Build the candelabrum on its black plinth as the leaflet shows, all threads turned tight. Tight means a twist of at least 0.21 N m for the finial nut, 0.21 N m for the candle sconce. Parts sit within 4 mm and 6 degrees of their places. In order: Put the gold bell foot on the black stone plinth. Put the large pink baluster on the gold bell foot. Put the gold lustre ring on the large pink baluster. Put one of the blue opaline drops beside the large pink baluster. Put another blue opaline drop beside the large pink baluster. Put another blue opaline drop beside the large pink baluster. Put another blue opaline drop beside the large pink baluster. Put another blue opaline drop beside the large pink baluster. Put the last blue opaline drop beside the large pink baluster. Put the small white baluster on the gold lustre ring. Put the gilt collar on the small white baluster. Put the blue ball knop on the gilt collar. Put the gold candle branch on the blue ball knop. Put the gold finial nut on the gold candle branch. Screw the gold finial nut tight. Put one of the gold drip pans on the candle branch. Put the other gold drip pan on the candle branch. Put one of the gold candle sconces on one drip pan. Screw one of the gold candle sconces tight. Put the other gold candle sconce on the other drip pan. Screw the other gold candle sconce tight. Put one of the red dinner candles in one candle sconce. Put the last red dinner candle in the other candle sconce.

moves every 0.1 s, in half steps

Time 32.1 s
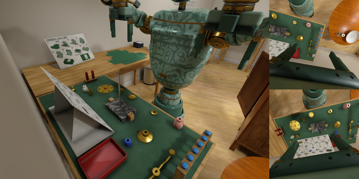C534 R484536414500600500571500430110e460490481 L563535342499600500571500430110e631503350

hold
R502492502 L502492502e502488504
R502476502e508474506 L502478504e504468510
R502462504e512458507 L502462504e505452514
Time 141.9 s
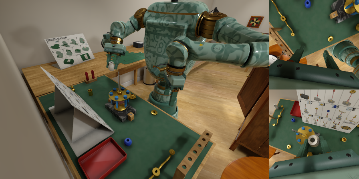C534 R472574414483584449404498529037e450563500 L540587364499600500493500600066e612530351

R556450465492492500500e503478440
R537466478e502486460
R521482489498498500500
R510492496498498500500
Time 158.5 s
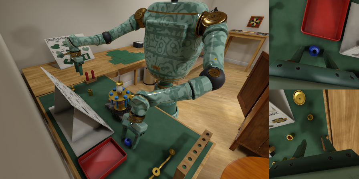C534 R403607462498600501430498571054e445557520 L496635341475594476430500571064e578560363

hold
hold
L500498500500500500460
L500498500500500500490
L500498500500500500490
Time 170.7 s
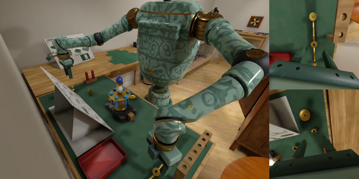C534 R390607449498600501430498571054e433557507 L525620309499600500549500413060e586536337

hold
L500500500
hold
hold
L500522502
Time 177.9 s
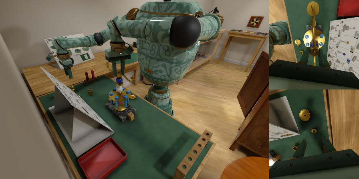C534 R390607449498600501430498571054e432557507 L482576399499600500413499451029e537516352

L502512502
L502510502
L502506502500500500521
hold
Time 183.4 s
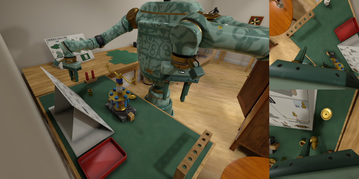C534 R405607435497600497408498538027e434560504 L536570340499600500401499510050e609522339

R554434457496466500500
R556434455496464500500
R558436453498464500500
R562438449500466498500
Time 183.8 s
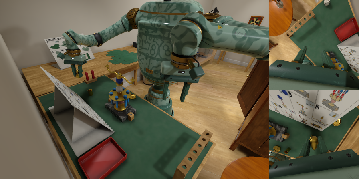C534 R418594425498600494401499513027e432556499 L536570340499600500401499510050e609522339

R564442449500466498500
R568442449500464500500
R568446451500464500500
R570450455500466500500
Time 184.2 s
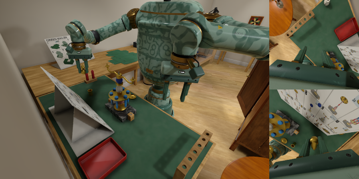C534 R432582414500600494401499486027e430550487 L536570340499600500401499510050e609522339

R572456458502466500500e505478446
R576460464502466498500
R579466472502466500500
R581472478502466500500
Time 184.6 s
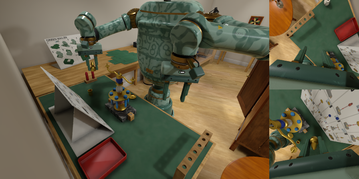C534 R449574406501600496408499461027e431544475 L536570340499600500401499510050e609522340

R585476484504466500500
R588480490504466502500e510466453
R588484494504466502500e512466455
R584486496504468502500
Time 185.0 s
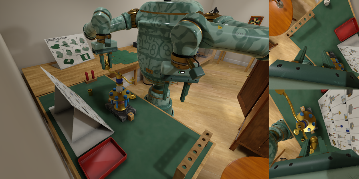C534 R468570404500600500421500438027e434537465 L536570340499600500401499510050e609522339

R574488498504474502500
R550494500502482500500
R526496499500490500500
R510498502
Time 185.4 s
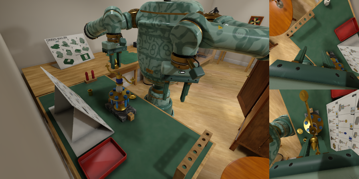C534 R478569403499600501429500429027e437535458 L536570340499600500401499510050e609522339

R502498502
hold
hold
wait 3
R515502485
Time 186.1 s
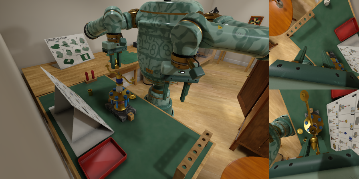C534 R478569403499600501429500429027e437535458 L536570340499600500401499510050e609522339

R527504473
R521510479
R510514490
R502516498
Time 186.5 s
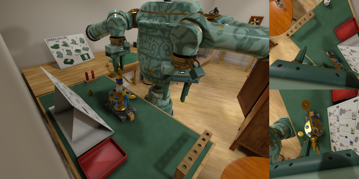C534 R482572399499600501429500429027e441537454 L536570340499600500401499510050e609522339

R500514500
R502510502
hold
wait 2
R502502500
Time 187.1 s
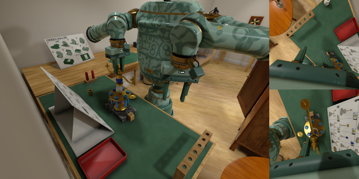C534 R482574399499600501429500429027e441539454 L536570340499600500401499510050e609522339

R502506500
hold
hold
R502502500500516500500
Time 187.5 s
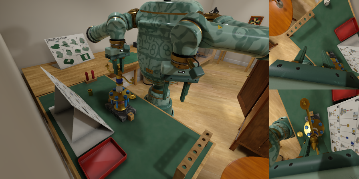C534 R481574399499600501429500429027e441539454 L536570340499600500401499510050e609522339

R502502500500536500500
R502502500500566500500e494486502
R502502500500594500500
R502502500500606500500
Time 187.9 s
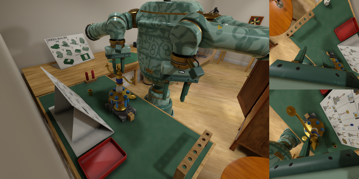C534 R481574399499600501405499470027e440535455 L536570341499600500401499510050e609522339

R502502500500608500500
R502502500500608500500e494466500
R504502502502606500500
R504502502502606500500
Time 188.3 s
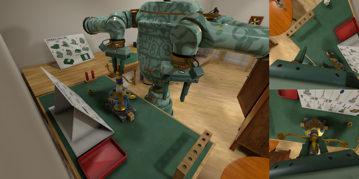C534 R481574399499600500413499550027e438526455 L536570341499600500401499510050e609522340

R504502502500608500500
R504502502500608500500
R504502502502606500500
R504502502500606500500e504470496
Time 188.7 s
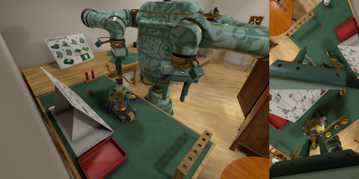C534 R481574399498600500478499598027e438516455 L536570341499600500401499510050e609522339

R506502502500606500500
R506502502500606498500
R506502502500608498500
R506504502500608498500
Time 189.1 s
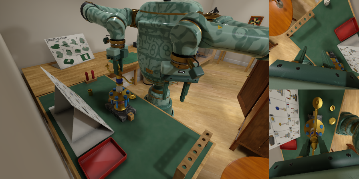C534 R481574399498600500557501582027e439508455 L536570341499600500401499510050e609522339

R506504502500606500500
R508504502500606500500
R508504502500606500500
R508504500500608498500
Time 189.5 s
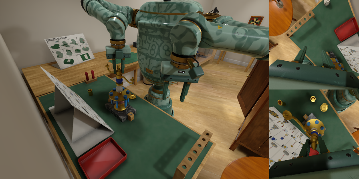C534 R481574399498600500599502515027e441499455 L536570341499600500401499510050e609522339

R508504500500608498500
R508504500500608498500
R508504500500604498500
R508504500500594500500
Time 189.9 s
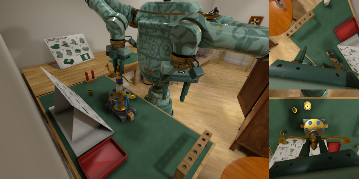C534 R481574399498600501578502438027e446490454 L536570341499600500401499510050e609522339

R508504500500582500500
R508504500500576498500
R508504500500574498500
R508504500500566500500
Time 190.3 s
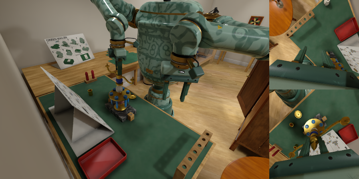C534 R481574399498600501536501407027e451483453 L536570341499600500401499510050e609522339

R508504500500554500500
R508502500500530498500
R508498500
hold
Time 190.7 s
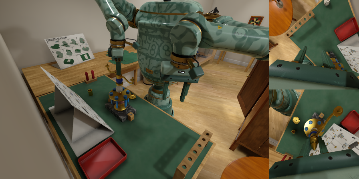C534 R481574399498600501504501400027e454481452 L536570340499600500401499510050e609522339

hold
R508496500
R508494500
hold
hold
R502498502500500500500
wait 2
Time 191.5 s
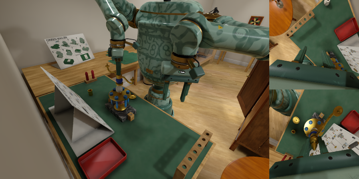C534 R481574399498600501504501400027e454481452 L536570340499600500401499510050e609522339

hold
R500498502500500500500
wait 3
R504496500500476498510
R506496500500450498500
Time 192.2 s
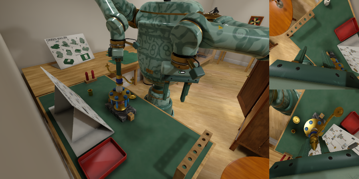C534 R481574399499600501511501401037e453481453 L536570340499600500401499510050e609522339

R504496500500426500500
R502498500500404500500
R500500500500396500500
R498500502500394500500
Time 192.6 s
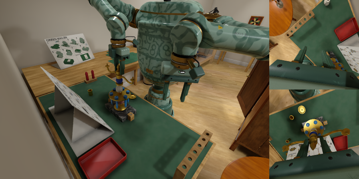C534 R482574399499600501571501430037e447489454 L536570340499600500401499510050e609522339

R500500502500394500500
R500500502500394500500
R500500500500394500500
R500500500500394500500
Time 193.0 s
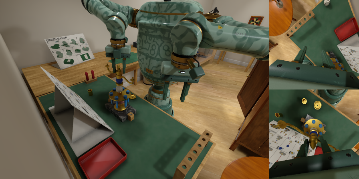C534 R482574399499600500600501505037e441499455 L536570340499600500401499510050e609522339

R500500500500394500500
R500500502500394500500
R500500502500394500500
R500500502500394500500
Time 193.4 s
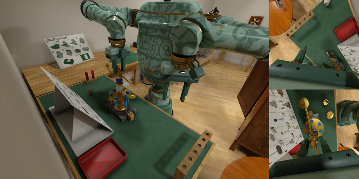C534 R482574399499600501564500577037e439508455 L536570340499600500401499510050e609522339

R500500500500394502500
R500500500500394502500
R500500502500394500500
R500500502500394500500
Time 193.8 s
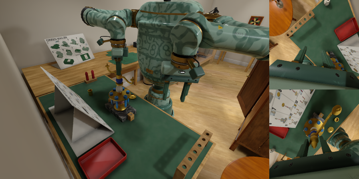C534 R482574399499600501488499599037e438516455 L536570340499600500401499510050e609522339

R500500502500394500500
R500500500500394500500
R500500500500394500500
R500500502500394500500e504546500
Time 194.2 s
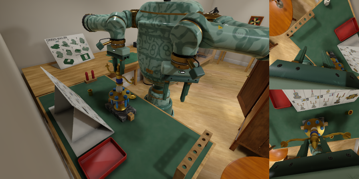C534 R481574399499600501419498558037e438525455 L536570340499600500401499510050e609522339

R500500502500394500500
R500500502500394500500
R500500500500394500500
R500500500500396498500
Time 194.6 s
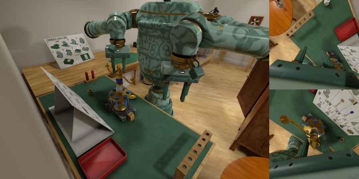C534 R481574399498600501402499480037e440534455 L536570340499600500401499510050e609522339

R500500502500414498500e510538500
R500500502498432500500
R500500500498442500500
R500500500500452500463e502500500
